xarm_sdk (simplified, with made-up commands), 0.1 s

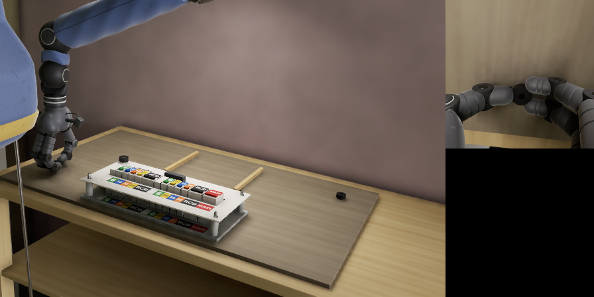R 575 124 27, 0 0 -100, -100 0 0, 13, tips 0 -19 157, 15 16 160, -15 17 159. Base. Camera -533 -772 598, 89 32 -33, 37 -93 8
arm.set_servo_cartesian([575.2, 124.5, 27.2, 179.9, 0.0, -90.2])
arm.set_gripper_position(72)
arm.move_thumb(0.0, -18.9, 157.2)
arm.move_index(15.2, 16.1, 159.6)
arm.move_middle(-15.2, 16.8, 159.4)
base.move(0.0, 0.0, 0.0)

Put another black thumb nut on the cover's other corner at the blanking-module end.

arm.set_servo_cartesian([569.2, 115.2, 56.1, 179.9, 0.0, -85.2])
arm.set_gripper_position(0)
arm.move_thumb(0.0, -13.0, 153.8)
arm.move_index(15.2, 10.7, 157.3)
arm.move_middle(-15.2, 10.0, 156.5)
base.move(0.1, 0.0, 0.0)
